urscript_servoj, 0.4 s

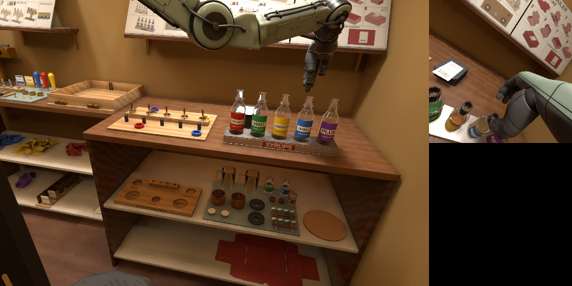R joints 30 51 54 31 -79 -51, 787 -269 253, 4 1 -100, 92 38 5, 51, tips 19 21 149, 31 91 150, 8 92 150, -13 48 79. Torso joints 787. Base. Camera -76 -617 439, 66 60 -45, 69 -72 4
servoj([0.5181, 0.8933, 0.9359, 0.5355, -1.3869, -0.8917])
rq_move(141)
set_thumb([0.019, 0.021, 0.149])
set_index([0.031, 0.091, 0.150])
set_middle([0.008, 0.092, 0.150])
set_ring([-0.013, 0.048, 0.079])
set_torso([0.787])
set_base([0.000, 0.000, 0.0000])

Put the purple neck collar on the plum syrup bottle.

servoj([0.4231, 0.7335, 1.2962, 0.4608, -1.5060, -0.6759])
rq_move(138)
set_thumb([0.019, 0.020, 0.149])
set_index([0.031, 0.092, 0.150])
set_base([0.000, 0.000, -0.0001])
